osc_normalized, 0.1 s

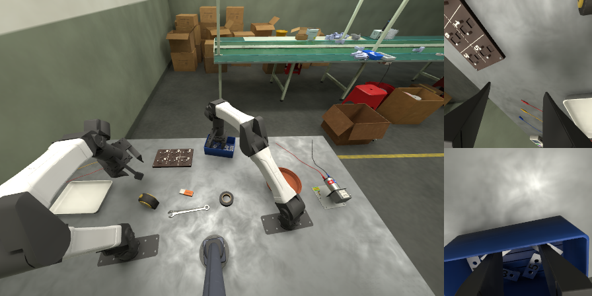R 455 -70 27, -8 4 -100, 34 94 1, 49. L 337 297 120, 45 2 -89, -57 78 -27, 75. Camera -82 -13 644, 66 -11 -74, -16 -99 0

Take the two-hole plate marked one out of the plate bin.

[0.009, -0.005, 0.058, 0.013, -0.028, -0.001, -0.04, 0.000, 0.000, 0.000, 0.000, 0.000, 0.000, -1.00]
